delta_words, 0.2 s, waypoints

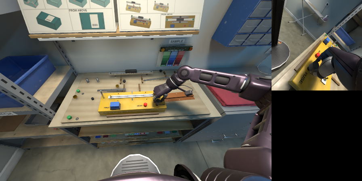R 126 426 294, 0 100 0, -99 0 -15, 11, tips 14 23 105, 13 56 106, 5 37 54, -8 36 48, -18 35 44. Base. Camera 542, 0 75 66, 100 0 0

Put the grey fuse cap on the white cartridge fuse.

R right 0 open 6t495496500i504504500m500500501r500499501l500499501 B500500500
